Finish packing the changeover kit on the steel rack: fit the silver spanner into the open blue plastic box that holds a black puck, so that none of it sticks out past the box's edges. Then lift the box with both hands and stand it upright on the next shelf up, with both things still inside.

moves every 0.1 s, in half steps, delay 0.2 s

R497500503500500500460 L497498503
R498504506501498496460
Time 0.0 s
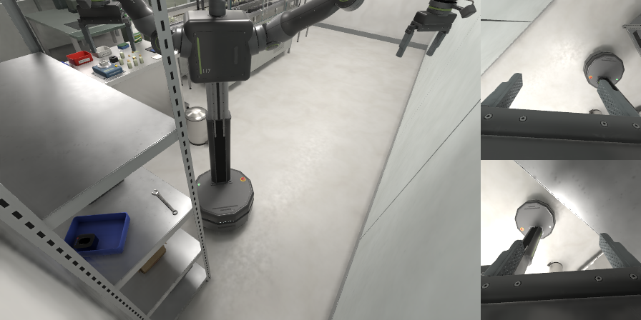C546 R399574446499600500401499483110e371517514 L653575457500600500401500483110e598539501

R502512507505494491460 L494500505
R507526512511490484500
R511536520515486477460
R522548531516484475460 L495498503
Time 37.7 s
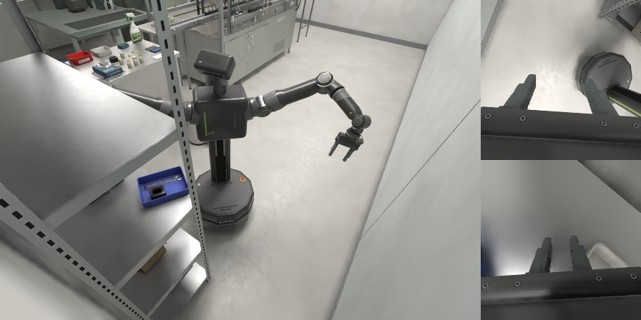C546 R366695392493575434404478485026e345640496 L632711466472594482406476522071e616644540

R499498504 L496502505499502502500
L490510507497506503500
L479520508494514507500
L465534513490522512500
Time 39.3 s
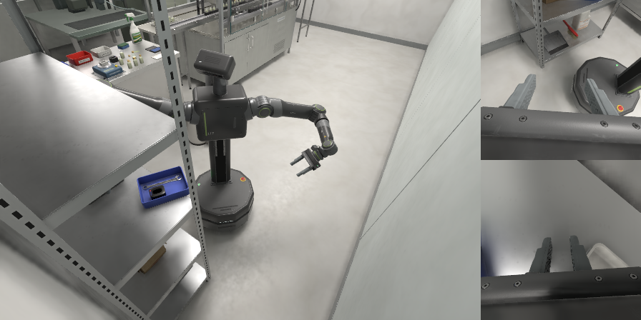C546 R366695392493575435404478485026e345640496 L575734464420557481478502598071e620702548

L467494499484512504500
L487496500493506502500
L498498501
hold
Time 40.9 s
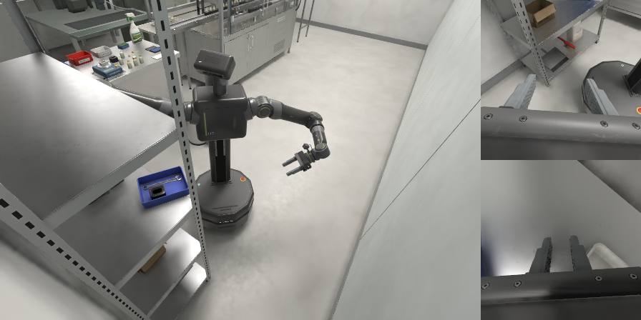C546 R366695392493575435404478485026e345641496 L567734463416551482489515598071e618710546

Re507512504 L499524502e501528498
Re509514505 L499528502e501532498
Re509514505 L501532502e499536498
Re512514503 L499534502e499540498
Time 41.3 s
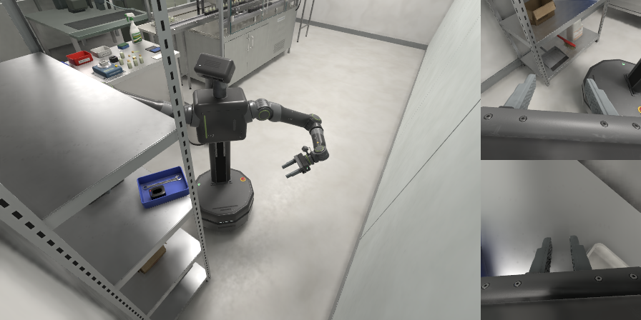C546 R366695392493575435404478485026e346645497 L567739463416551482489516598071e618716546

Re515512504 L499538502e499542498
Re517512505 L499540502e498544499
Re517510505 L501540502e498544499
Re520510504 L499540502e498546499
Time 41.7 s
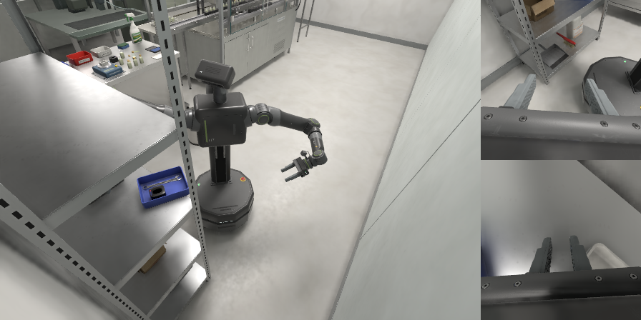C546 R366695392493575435404478485026e348649498 L567748464416551482489516598071e618725546

Re522510504 L499542502e499546498
Re522512504 L499540502e499544498
Re522512504 L499538502e501542498
Re524512503 L499534502e501540498
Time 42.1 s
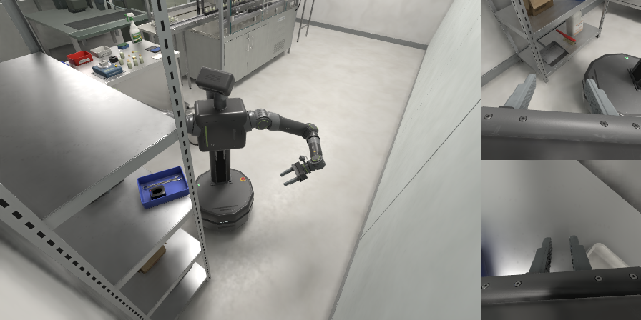C546 R366695392493575435404478485026e352652499 L567757464416551482489515598071e618734546

Re522510502 L499532502e501536498
Re518510501 L499528502e501532498
Re516510501 L499524502e499530498
Re513508500 L499520502e499526498
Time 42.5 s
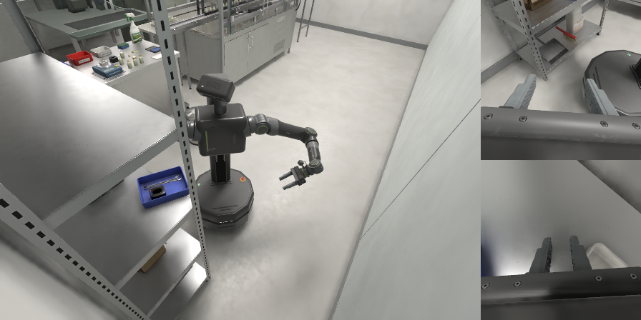C546 R366695392493575435404478485026e356655500 L567765464416551482489516598071e618742546

R499502502e511506499 L501516502e498520499
Re509504498 L501512502
L499506502
R499500504
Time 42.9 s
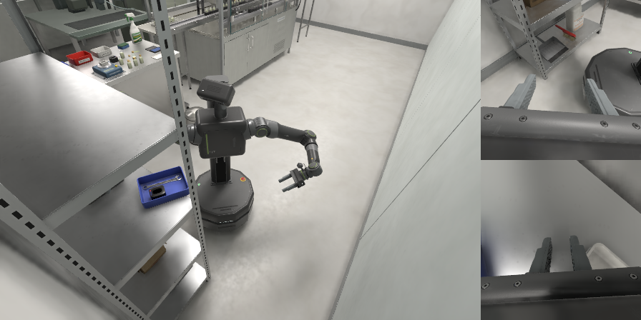C546 R366695392493575435404478485026e358657501 L567770464416551482489516598071e618745546

hold
hold
hold
R503500505501498498500 L484490491495502503500
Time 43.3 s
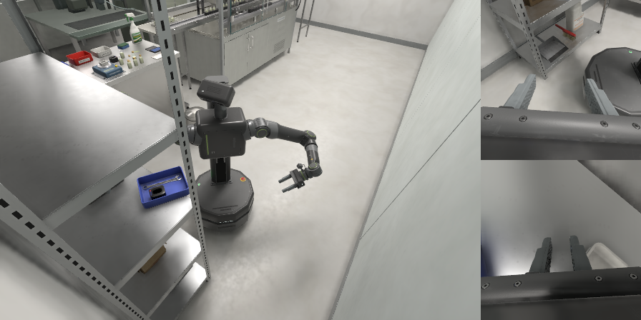C546 R366695392493575435404478485026e358657501 L567770464416551482489516598071e618746546

R504500507 L464480479488506507500
R505500510501500496500 L447472468481512509500
R511498514499500496500 L435464460476516512500
R514496515499498496500 L429460458473516513500
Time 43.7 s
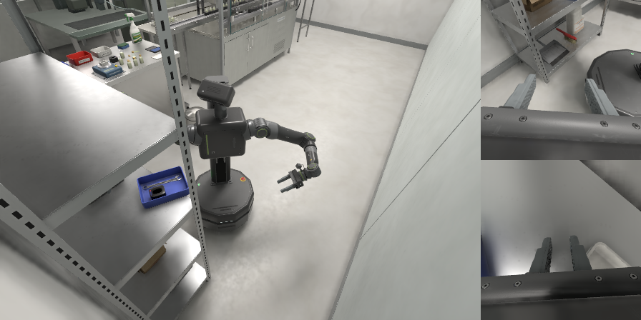C546 R367695393494576435403479485026e357658501 L562767460414547482492521597071e616754540

R518494518500496494500 L427460458472516511500
R523492521502496494500 L427460458470516510500
R524492524502496494500 L426458460470516510500
R528490525502494494500 L428458462472516511500
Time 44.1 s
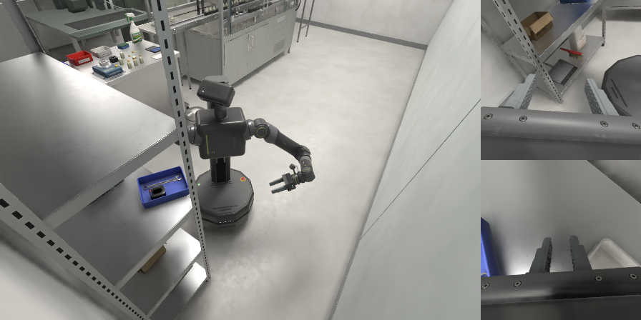C546 R370694396498576435403483483026e355660503 L546759451408536485501541591071e605770523

R530490525500494494500 L428458462472514511500
R532492526502494494500 L426458460469514512500
R532494526502492494500 L424456459469514512500
R533496524502490494500 L424454459472514511500
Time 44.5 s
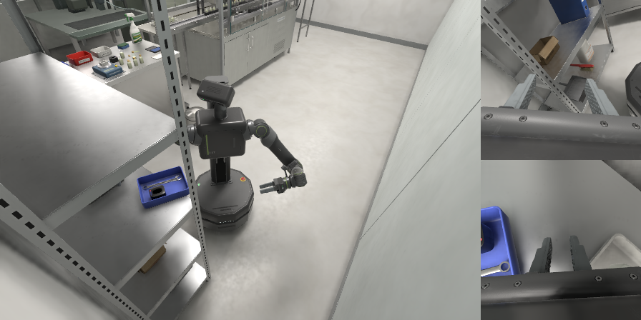C546 R377692401504576436403487479026e353661506 L530750441404525490507560579071e590779503

R533500524502488492500 L424454461472514511500
R531504524502488492500 L422452461472514511500
R527506520502490494500 L421452462472514511500
R526508518502490494500 L421450464472514511500
